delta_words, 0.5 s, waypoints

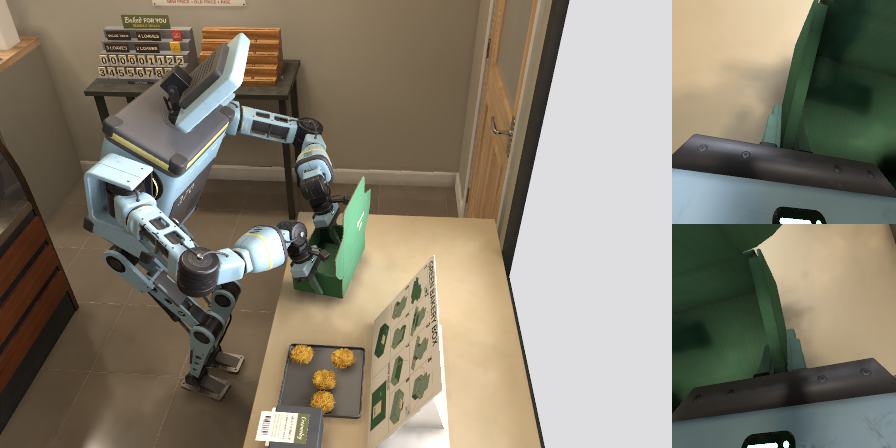R -76 1216 1256, 36 93 -11, -30 0 -95, 9. L -20 1218 1486, 35 93 -12, -30 -1 -95, 9. Base. Camera 1259, -1 61 79, 100 2 0

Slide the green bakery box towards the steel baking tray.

R right 0 tipaway 1 ccw 1 close 4 L down 1 tipaway 0 close 5 B486419533
